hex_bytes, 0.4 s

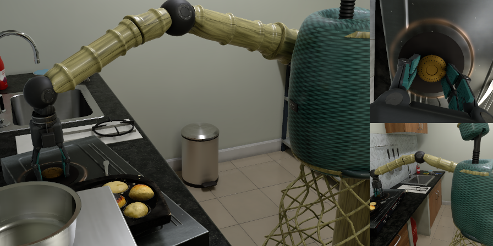R -381 615 1139, 0 100 0, 93 0 36, 60. Base. Camera 740, -1 39 92, 100 1 0

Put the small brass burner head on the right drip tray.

800800800800800800547800800800
